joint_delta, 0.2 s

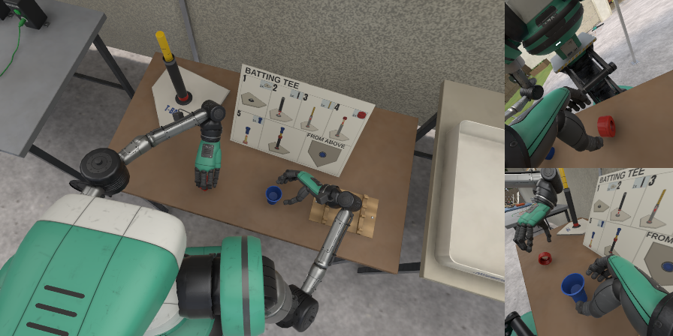R joints -8 20 43 113 86 -95 -12, 346 -337 81, -15 70 -70, 98 21 1, 56, tips 15 11 125, 21 82 125, 4 82 125, -13 83 122, -28 85 110. L joints 92 -12 -94 46 118 -114 -125, 410 -78 105, -16 9 -98, 97 -16 -18, 70, tips 15 -4 125, 21 -89 126, 4 -90 126, -13 -90 122, -27 -90 109. Torso joints 173. Base. Camera 84 -221 1057, 33 -1 -94, -4 -100 0

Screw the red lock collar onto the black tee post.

R500500499499499500499499i500500500m500500500r500500500 L504528480597440526404500t500500500i500500500m500500500r500500500l500499499 B500500500
